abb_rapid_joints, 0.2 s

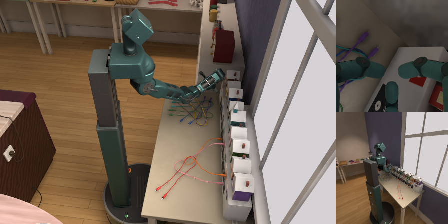R joints -29 48 62 40 -111 31, 558 389 144, 32 54 -78, 94 -10 31, 21, tips 0 -19 136, 16 9 136, -16 9 137. Torso joints 627. Base. Camera 105 -1119 1309, 7 74 -67, 100 -8 2
MoveAbsJ [-28.6,48.3,61.6,39.6,-110.8,31.3], vmax, fine, tool0;
g_MoveTo 21.3;
Set_thumb [0.0,-19.3,136.4];
Set_index [16.1,9.3,136.2];
Set_middle [-16.4,9.5,136.7];
Set_torso [626.6];
Set_base [0.0,0.0,0.0];

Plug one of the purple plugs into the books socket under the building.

MoveAbsJ [-28.5,48.4,62.1,39.8,-111.5,31.7], vmax, fine, tool0;
g_MoveTo 21.5;
Set_thumb [0.0,-19.8,136.9];
Set_index [16.3,9.5,136.4];
Set_middle [-17.2,9.6,136.3];
Set_torso [599.7];
Set_base [0.1,0.0,0.0];
